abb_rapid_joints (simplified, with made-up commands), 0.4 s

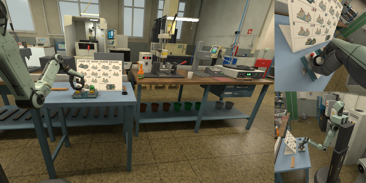R joints -57 10 115 -30 -100 43, 427 366 940, 0 0 -100, 100 3 0, 28, tips 19 25 148, 19 89 150, 8 54 75, -13 52 67. Torso joints 686. Base. Camera 221 -726 1320, 56 75 -37, 81 -58 5
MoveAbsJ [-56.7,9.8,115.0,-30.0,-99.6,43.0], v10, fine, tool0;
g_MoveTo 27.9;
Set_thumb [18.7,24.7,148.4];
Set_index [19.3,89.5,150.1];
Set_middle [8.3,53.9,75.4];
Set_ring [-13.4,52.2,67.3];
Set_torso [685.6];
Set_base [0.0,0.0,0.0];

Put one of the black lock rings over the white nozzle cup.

MoveAbsJ [-56.9,10.1,114.6,-30.6,-100.2,43.8], v10, fine, tool0;
g_MoveTo 29.0;
Set_thumb [18.6,23.6,148.4];
Set_index [19.3,90.5,150.1];
Set_middle [8.3,53.1,76.0];
Set_ring [-13.3,52.3,67.3];
